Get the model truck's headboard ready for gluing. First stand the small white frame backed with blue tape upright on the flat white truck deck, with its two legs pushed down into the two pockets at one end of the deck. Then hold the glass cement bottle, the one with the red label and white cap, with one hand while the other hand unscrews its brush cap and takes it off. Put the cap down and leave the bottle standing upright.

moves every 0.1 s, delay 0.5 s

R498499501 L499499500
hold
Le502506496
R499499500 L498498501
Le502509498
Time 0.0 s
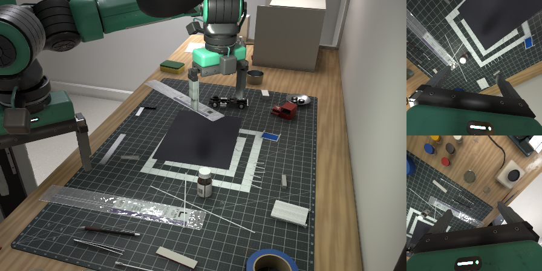C532 R442591356499600500413500451110e349547351 L511599434500600501588500548110e498557525

hold
Le502509497
hold
Le502508497
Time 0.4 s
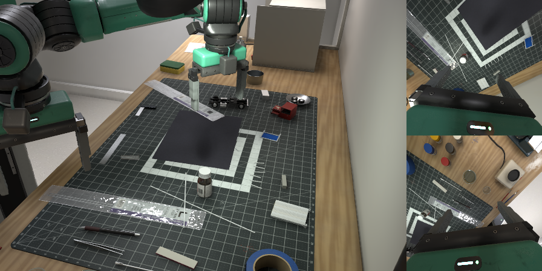C532 R442591356499600500413500451110e349548351 L511599434499600501588500548110e498559524

L499498501e502509497
Le502509497
hold
Le502506497
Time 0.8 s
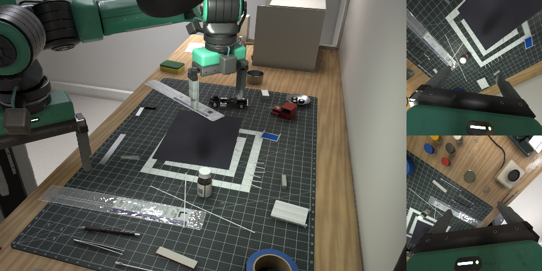C532 R442591356499600500413500451110e350548351 L511599434499600501588500548110e499562524

hold
hold
hold
L502501504500495498477
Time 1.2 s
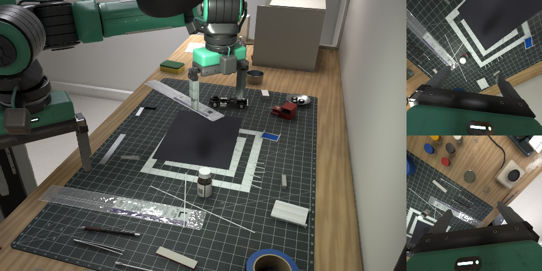C532 R442591356499600500413500451110e350547351 L511599434499600501588500548110e499565524

L507504509500489495464
L513507516500482493500
L518509522500476491500
L521512525500473489500
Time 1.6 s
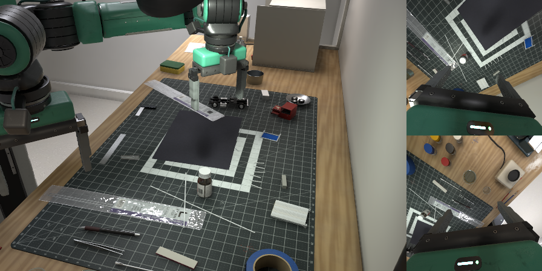C532 R442591356499600500413500451110e350547351 L511599434499600501588500548110e499567523

L522514526500471488500
L522515527500470488500
L522516527500470488500
L522516528501470488500
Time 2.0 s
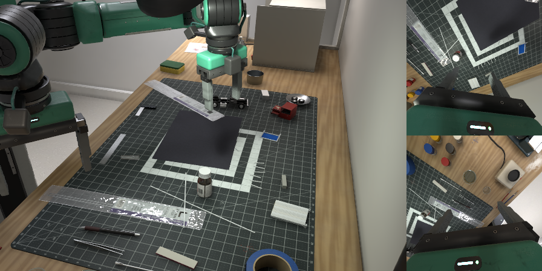C532 R442591356499600500413500451110e350547351 L517602440509600502573492568074e497568529

L522517528501470488500
L522519528500470488500
L521520528500470488500
L521521529500470488500
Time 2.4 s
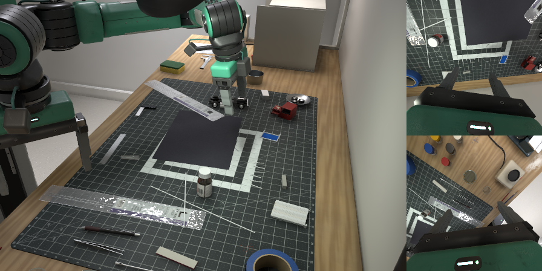C532 R442591356499600500413500451110e350547351 L526609451523597509536483592074e494570536

L520521528500470488500
L520522528500470488500
L519523528500470489500
L519524528500470489500
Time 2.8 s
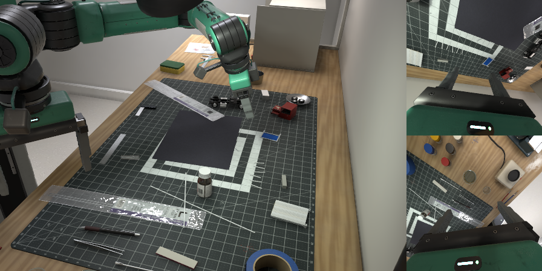C532 R442591356499600500413500451110e350548351 L537619464533591525484479597074e492570540

L519525528500470488500
L517525526500472488500
L516523525500475489500
L512518519500480492500
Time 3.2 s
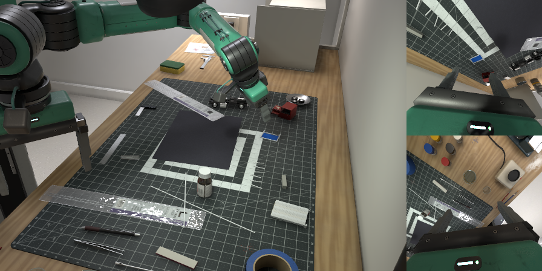C532 R442591356499600500413500451110e350548351 L546629476534585540441486580074e492571540

L508512513500486494500
L503506507500492497500
hold
hold
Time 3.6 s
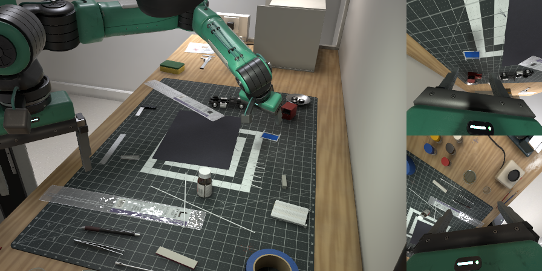C532 R442591356499600500413500451110e349548351 L553639486529580552416496554074e493572537

hold
hold
hold
L498497500
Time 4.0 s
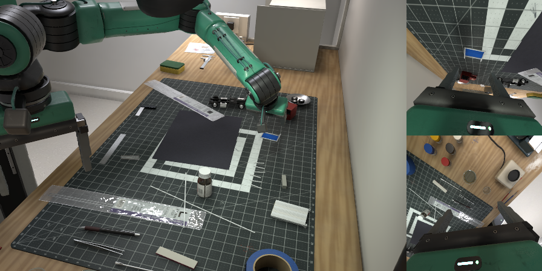C532 R442591356499600500413500451110e349547351 L555642490526579556409500541074e494572536

hold
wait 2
L499503501
L501509501500501500497
L502516500
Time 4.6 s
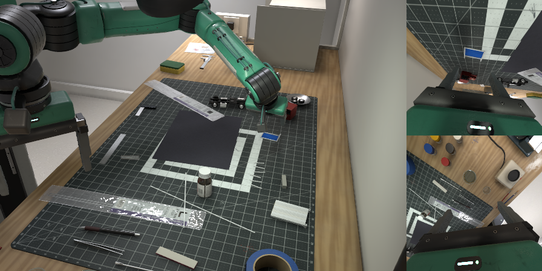C532 R442591356499600500413500451110e349547351 L555642489526579556409500542074e494572536

L503520500
L502519500
L502516500500501500500
L501512500
L499509500
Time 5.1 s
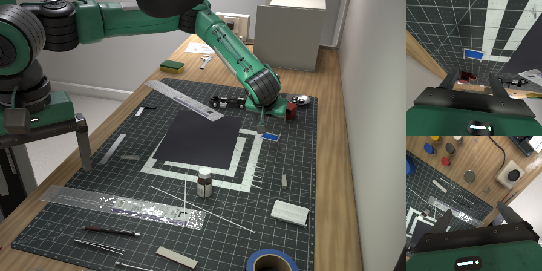C532 R442591356499600500413500451110e349548351 L556645490526579556409500542071e495573535

L498506500
L499504501
hold
hold
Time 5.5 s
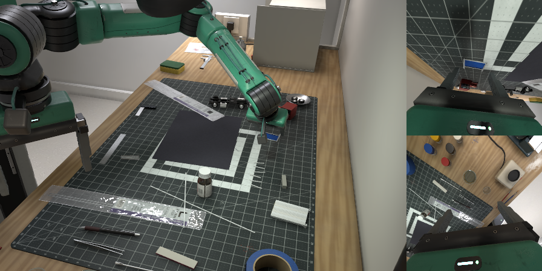C532 R442591356499600500413500451110e349547351 L557653490526579556410500543071e496574532

L499499500500500499492
hold
L499499500499500500492
L499499500499500500492
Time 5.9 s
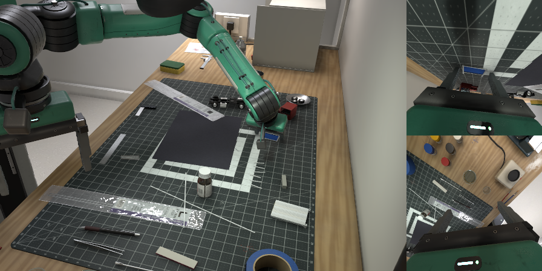C532 R442591356499600500413500451110e349547351 L557656490526579556410500543071e496575531

L499499500500500500492
L499499500500500500492
hold
L499499501500500499492
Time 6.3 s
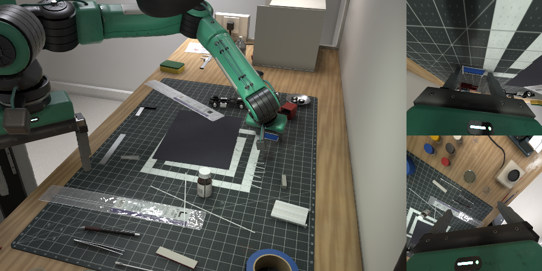C532 R442591356499600500413500451110e350547351 L557656490527578556410500543060e496575531

hold
hold
L499496501
L499493501
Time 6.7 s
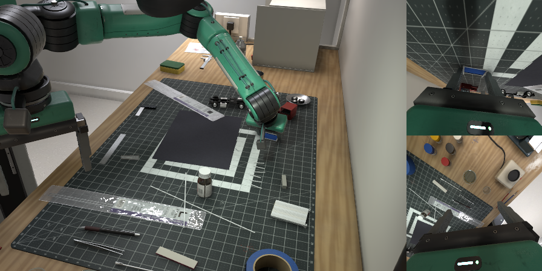C532 R442591356499600500413500451110e350548351 L557656489526579556410500543055e496575531

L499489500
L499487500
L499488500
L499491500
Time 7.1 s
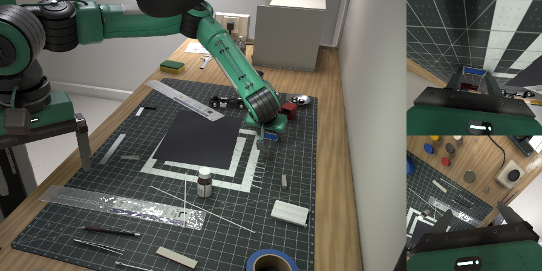C532 R442591356499600500413500451110e349548351 L557656490527579556410500543055e496575532

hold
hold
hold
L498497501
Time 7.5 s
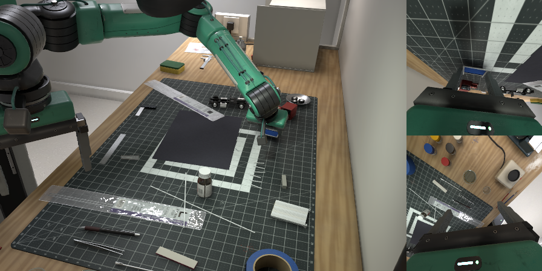C532 R442591356499600500413500451110e349547351 L557651490527579556410500543056e495574533

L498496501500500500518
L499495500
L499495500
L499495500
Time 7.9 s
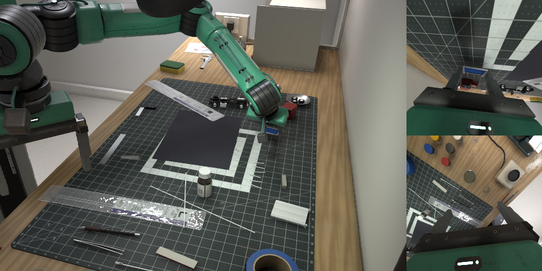C532 R442591356499600500413500451110e349547351 L557651490527579556410500543056e495574533

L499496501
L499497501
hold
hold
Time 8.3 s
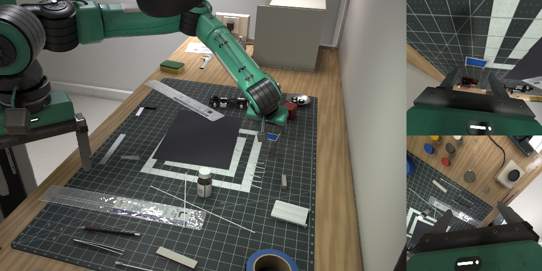C532 R442591356499600500413500451110e349547351 L557649489527579556410500543074e495574533

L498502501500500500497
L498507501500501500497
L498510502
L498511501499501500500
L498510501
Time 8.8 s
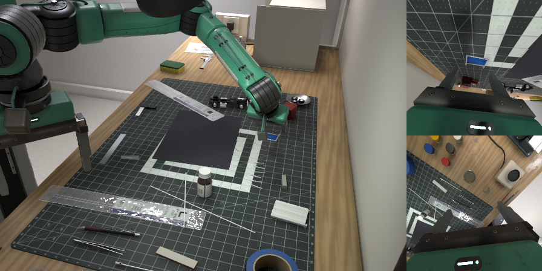C532 R442591356499600500413500451110e349547351 L557649490527579556410500543074e495573534

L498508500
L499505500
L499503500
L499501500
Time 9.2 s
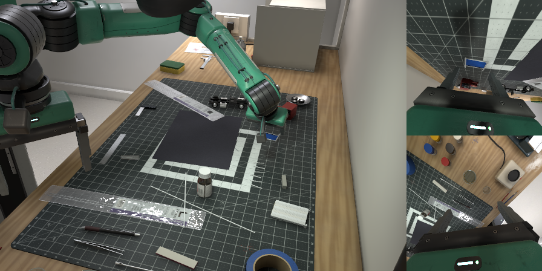C532 R442591356499600500413500451110e349548351 L557652490527579556410500544071e495574533

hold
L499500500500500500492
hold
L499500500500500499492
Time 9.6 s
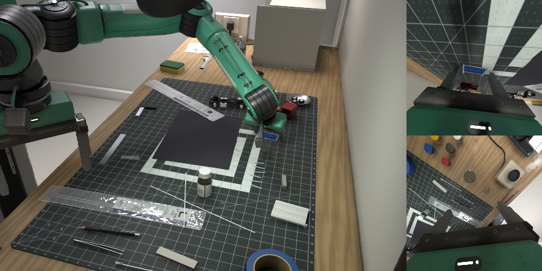C532 R442591356499600500413500451110e349547351 L557656490527579555410500544071e496574533

hold
L500500500500500500492
hold
hold
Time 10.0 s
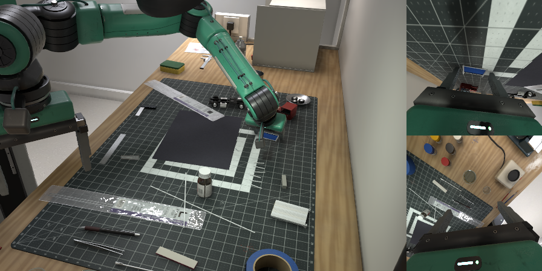C532 R442591356499600500413500451110e350547351 L556656490527579555410500544063e496575532

hold
L499500501499500500492
hold
hold
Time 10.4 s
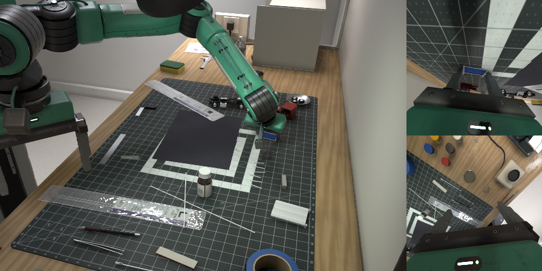C532 R442591356499600500413500451110e350548351 L557656490527579556410500544055e496575532

L499497500
L499494500
L499489501
L498486501
L498488501
L499491501
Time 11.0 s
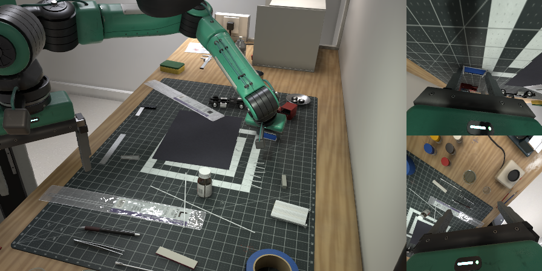C532 R442591356499600500413500451110e350548351 L557656490527579555410500544055e496575532

hold
L499497500
hold
hold
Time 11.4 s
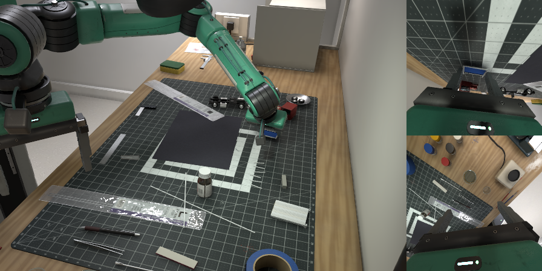C532 R442591356499600500413500451110e349547351 L556652490527579555410500544055e495574534

L499496497501505502500
L500494492503511505500
L500491486504518509500
L500489481506523512500
L500487478506526514500
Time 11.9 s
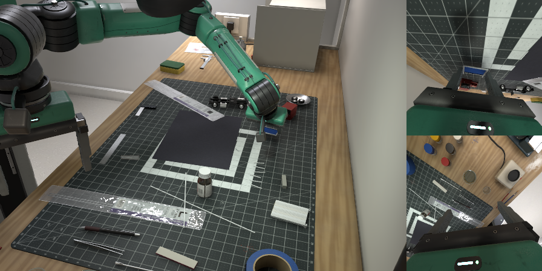C532 R442591356499600500413500451110e349547351 L557651490527579555410500544055e495574534

L501487477507528515500
L501487477507529516500
L500488477508530515500
L500489477508530514500
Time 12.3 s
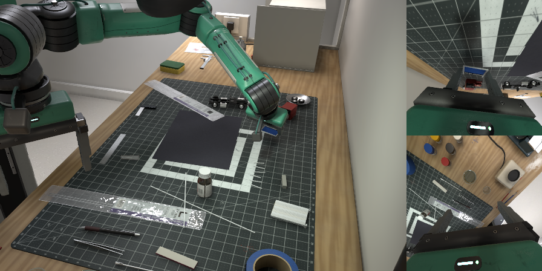C532 R442591356499600500413500451110e349547351 L557648486529580553421489560055e496574532

L501489476508530514500
L501490477508530513500e506498486
L500490477509530513500
L500490477509530513500
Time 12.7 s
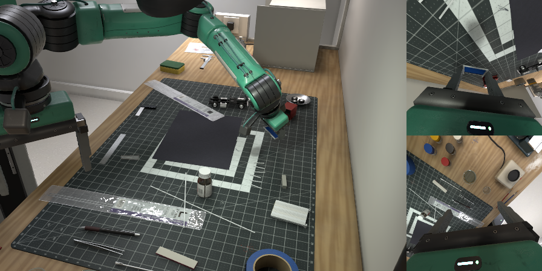C532 R442591356499600500413500451110e349547351 L558644476532582548456468584055e497574529

L500492477509530513500
L501493477509530511500
L501493477510531511500
L500493476510531511500
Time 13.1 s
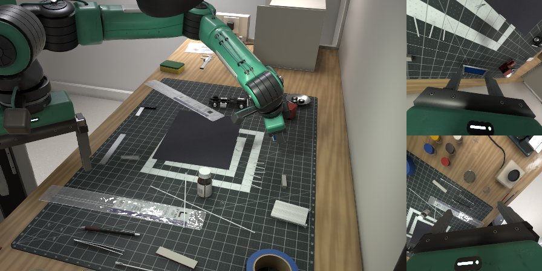C532 R442591356499600500413500451110e349547351 L559640466536583543503453588055e499574524

L500493476510531510500
L500494476510531510500
L501495477510531509500e504497483
L501496477510531509500
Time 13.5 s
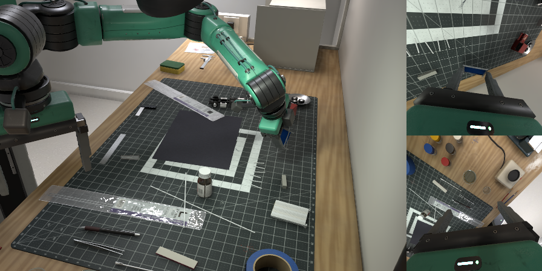C532 R442591356499600500413500451110e349547351 L559637456538584538548447570055e501574518

L500496477511531508500
L500497476511531508500
L500497476511531507500
L500498477511531507500
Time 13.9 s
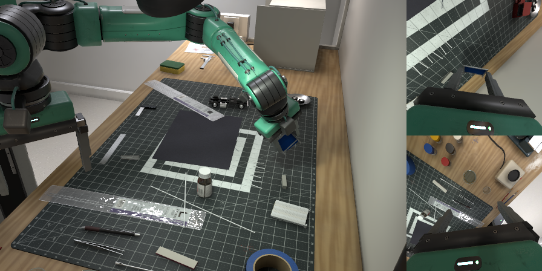C532 R442591356499600500413500451110e349547351 L560635446541585533580450532055e502574513

L500499477512532507500
L500499477512532506500
L500500476512531505500e502497480
L501501477512531505500e501497481
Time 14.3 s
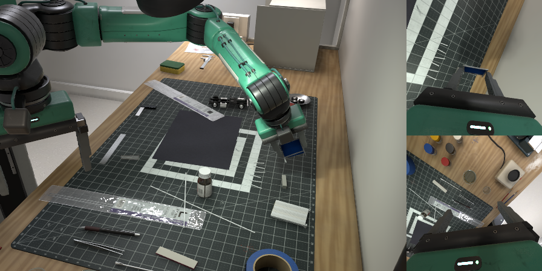C532 R442591356499600500413500451110e349547351 L561634434544586526590461480055e503573506

L501501476512531504500e501498480
L500502477513531504500
L500502477513532504500
L500502476513532504500
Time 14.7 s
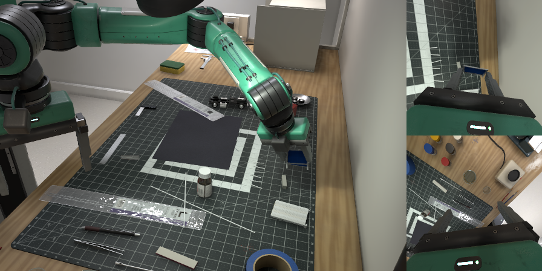C532 R442591356499600500413500451110e349547351 L562635424546586521573476436055e504573500

L500503476513531503500
L500504476513531502500
L500505477513531501500
L500506479512529501500
